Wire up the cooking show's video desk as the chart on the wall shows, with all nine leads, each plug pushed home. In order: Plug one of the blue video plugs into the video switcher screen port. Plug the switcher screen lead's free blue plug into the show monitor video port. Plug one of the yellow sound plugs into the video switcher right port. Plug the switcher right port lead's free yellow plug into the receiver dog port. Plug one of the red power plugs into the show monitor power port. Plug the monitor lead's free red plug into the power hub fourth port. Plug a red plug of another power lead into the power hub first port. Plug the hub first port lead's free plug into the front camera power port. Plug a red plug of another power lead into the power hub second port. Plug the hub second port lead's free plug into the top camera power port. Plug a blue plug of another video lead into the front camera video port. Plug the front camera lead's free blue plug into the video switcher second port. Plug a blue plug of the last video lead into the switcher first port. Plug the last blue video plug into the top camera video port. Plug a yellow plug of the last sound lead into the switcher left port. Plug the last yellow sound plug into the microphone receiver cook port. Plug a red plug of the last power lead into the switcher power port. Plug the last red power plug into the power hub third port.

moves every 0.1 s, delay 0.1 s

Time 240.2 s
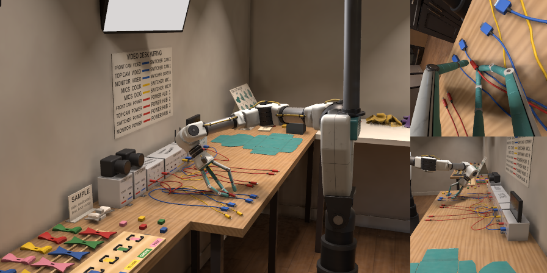C513 R523672752560577476428564528019t500465701i506504699m494504700e568594787

Rt500507500
Rt500508500
Rt500507500
Rt500508499
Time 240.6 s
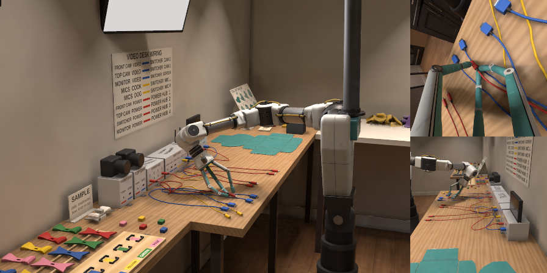C513 R523672752560577476428564528013t500475701i506504699m494504700e568594787

Rt500508499
Rt500508499
Rt500507499m500499500
Rt500508499i499497500m501497500
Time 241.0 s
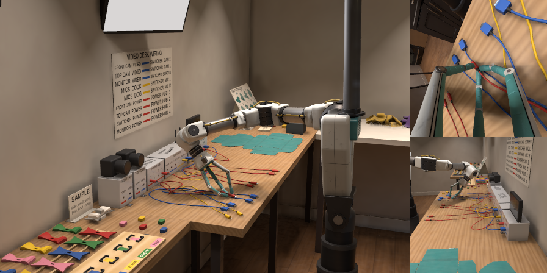C513 R523672752560577476428564528009t500483700i506505700m494505700e568594787

Ri498496499m501496499
Ri497493499m502495498
Ri496492497m503494497
Ri496491496
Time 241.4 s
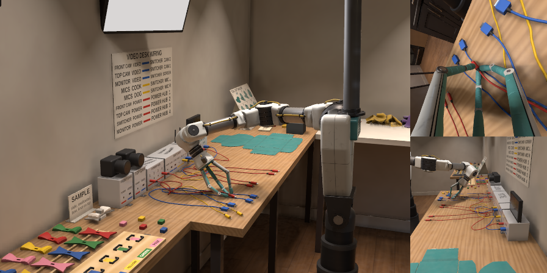C513 R523672752560577476428564528008t500484701i506504700m493503700e568594787

hold
R500494498501498500500e496493498
R499483498501496501500e494482498
R493470493501485504500e485463491
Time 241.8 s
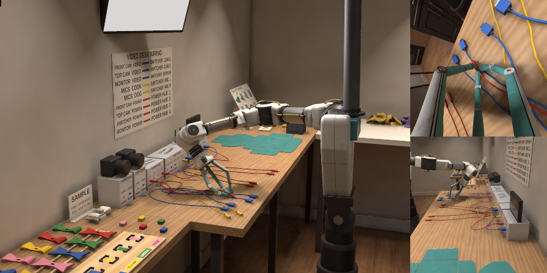C513 R523671752560577477428564527008t500483701i506503699m494502699e568593787

R483457486502468509500e475440479
R473455478501452512500e465429464
R465461472501442512500e461435453
R460471470500438509500
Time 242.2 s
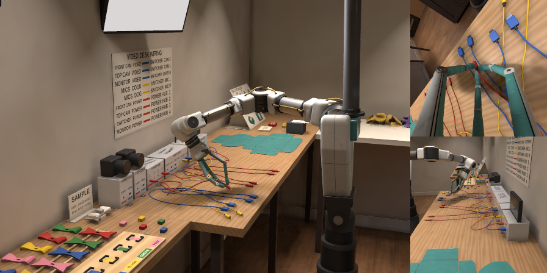C513 R517659749556583499417556500007t500483701i506502699m494501699e561577782

R455480468499436505500
R451487467500435502500
R448491464501435500500
R446494463503435498500
